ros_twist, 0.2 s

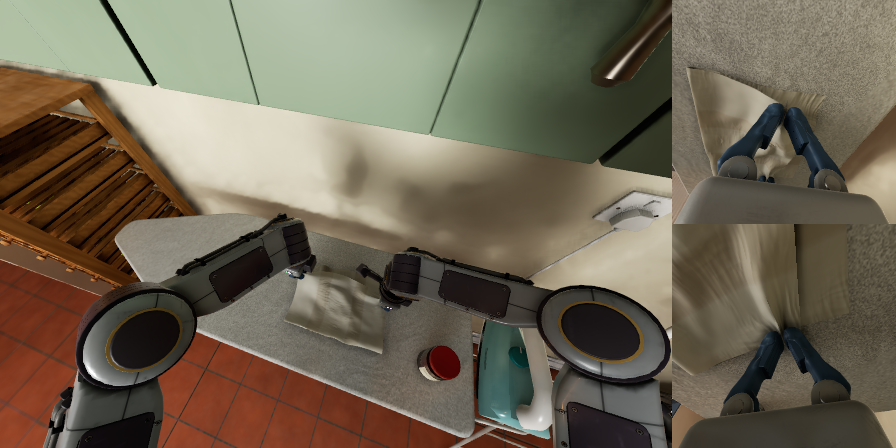R 405 -134 895, 0 0 -100, 94 -35 0, 2. L 469 93 946, 0 0 -100, 94 -35 0, 2. Base. Head 0 55. Camera 232 0 1503, 57 0 -82, 0 -100 0

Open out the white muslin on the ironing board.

right_twist: {linear: {x: -0.020, y: 0.007, z: 0.060}, angular: {x: 0.00, y: 0.00, z: 0.00}}
right_gripper: {position: 0.005}
left_twist: {linear: {x: 0.000, y: 0.000, z: 0.000}, angular: {x: 0.00, y: 0.00, z: 0.00}}
left_gripper: {position: 0.000}
cmd_vel: {linear: {x: 0.000, y: 0.000}, angular: {z: 0.00}}
head: {pan: 0.00, tilt: 0.00}
